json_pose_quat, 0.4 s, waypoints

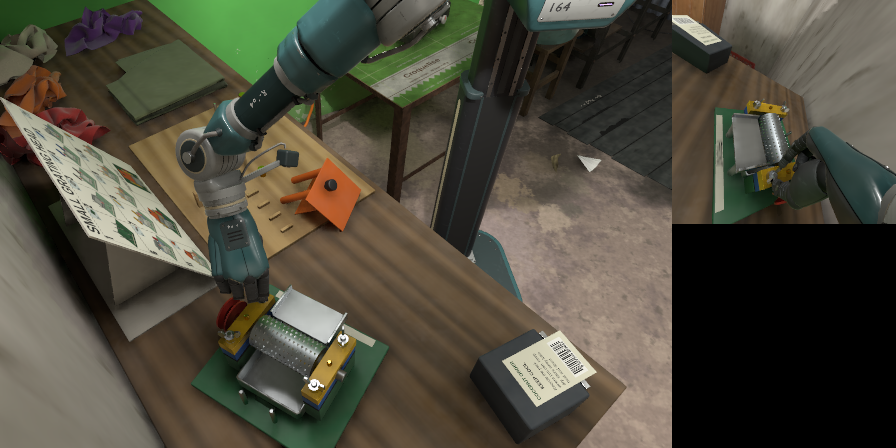R 438 -539 937, 1 -1 -100, 97 24 0, 8, tips 14 31 124, 16 63 126, 7 44 74, -10 41 65, -21 39 59. Base. Camera 837 -440 1556, -64 4 -77, 8 100 -2
{"arm": {"position": [0.438, -0.539, 0.937], "rotation": [0.004, 0.615, 0.789, -0.001], "gripper": 0.008, "thumb": [0.014, 0.031, 0.124], "index": [0.016, 0.063, 0.126], "middle": [0.007, 0.044, 0.074], "ring": [-0.010, 0.041, 0.065], "little": [-0.021, 0.039, 0.059]}, "base": [0.000, 0.000, 0.000]}

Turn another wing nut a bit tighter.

{"arm": {"position": [0.446, -0.527, 0.968], "rotation": [0.004, 0.420, 0.907, -0.001], "gripper": 0.007, "thumb": [0.015, 0.031, 0.125], "index": [0.014, 0.063, 0.126], "ring": [-0.010, 0.040, 0.065], "little": [-0.021, 0.039, 0.060]}, "base": [0.000, 0.000, -0.001]}
